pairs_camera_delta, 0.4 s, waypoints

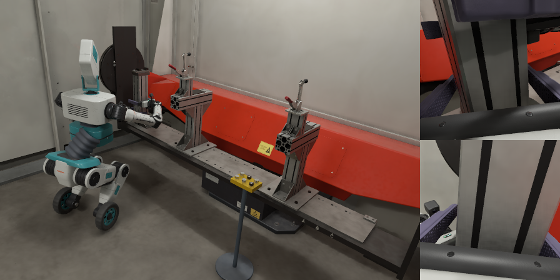R -637 -349 2691, -83 -28 49, 56 -31 77, 128. L -568 -254 2722, 95 -9 31, 32 41 -85, 128. Base. Camera 1043, 7 -91 -41

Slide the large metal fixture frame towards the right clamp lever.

R: position x=-14 y=-5 z=-17 rotation rx=+2.0 ry=-1.9 rz=-0.5 | L: position x=+8 y=+0 z=-24 rotation rx=+1.7 ry=+1.7 rz=+0.1 | base forward=+1 left=+0 turn_left=+0.0
